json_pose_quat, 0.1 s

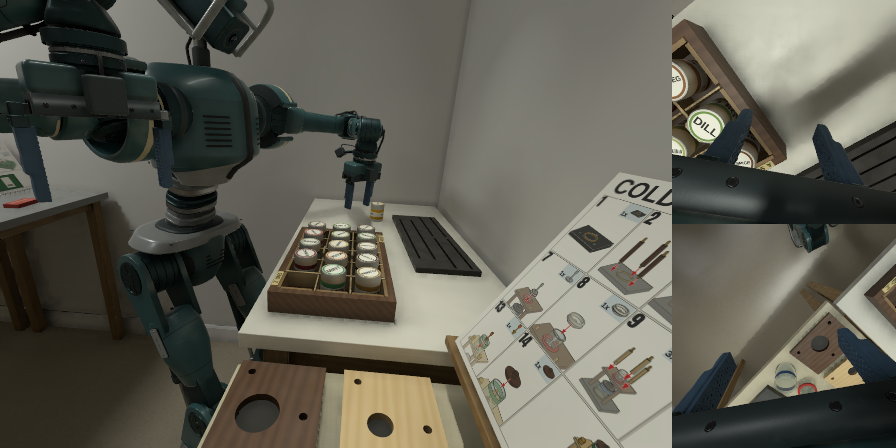R 258 -361 263, -1 0 -100, 26 97 0, 110. L 332 262 118, -9 3 -100, 39 92 0, 66. Base. Camera 649 -575 347, -39 86 -32, 90 43 5
{"right": {"position": [0.258, -0.361, 0.263], "rotation": [0.003, -0.131, -0.991, 0.000], "gripper": 0.110}, "left": {"position": [0.332, 0.262, 0.118], "rotation": [0.048, -0.201, -0.978, -0.007], "gripper": 0.066}, "base": [0.000, 0.000, 0.000]}

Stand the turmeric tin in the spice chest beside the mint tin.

{"right": {"rotation": [0.003, -0.131, -0.991, 0.001]}, "left": {"position": [0.331, 0.315, 0.118], "rotation": [0.038, -0.201, -0.979, -0.008]}}
